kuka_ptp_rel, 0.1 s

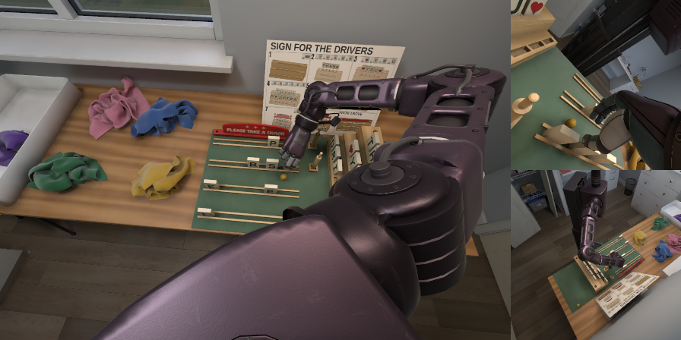R joints 43 78 -75 100 -60 69 49, 308 -288 100, 14 20 -97, -65 76 6, 25, tips 13 20 104, 20 58 105, 5 58 105, -8 34 55, -18 33 50. Torso joints 736. Base. Head -32 64. Camera 103 -36 656, 37 -23 -90, -53 -85 0

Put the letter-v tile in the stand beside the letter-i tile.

PTP_REL {A1 0.54, A2 -0.49, A3 -0.38, A4 0.68, A5 -3.83, A6 1.06, A7 -0.08}
GRIP(25.0)
